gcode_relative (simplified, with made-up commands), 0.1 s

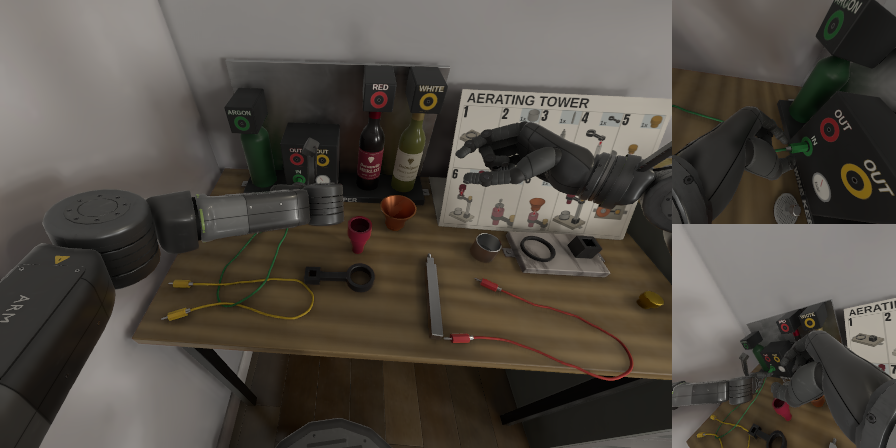R 424 -247 1109, 19 89 -41, 96 -9 26, 17, tips 15 24 124, 15 69 125, 6 44 74, -10 40 66, -22 39 59. L 649 20 892, 79 -24 -57, -17 -97 17, 11, tips 14 -29 124, 16 -65 126, 7 -45 62, -10 -43 56, -22 -42 51. Base. Head -7 44. Camera 106 -12 1351, 67 -8 -74, -12 -99 1

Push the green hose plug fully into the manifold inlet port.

T1 G91 G1 X0.0 Y0.0 Z0.0 A0.0 B0.0 C0.0 S17.3
T2 G91 G1 X-1.5 Y0.3 Z-0.5 A-0.5 B-0.8 C0.1 S5.0
T2 M100 (thumb) -0.1 -2.6 0.0
T2 M100 (index) 0.0 3.1 0.0
T2 M100 (middle) 0.0 0.5 5.0
T2 M100 (ring) 0.0 1.0 4.5
T2 M100 (little) 0.5 1.5 3.5
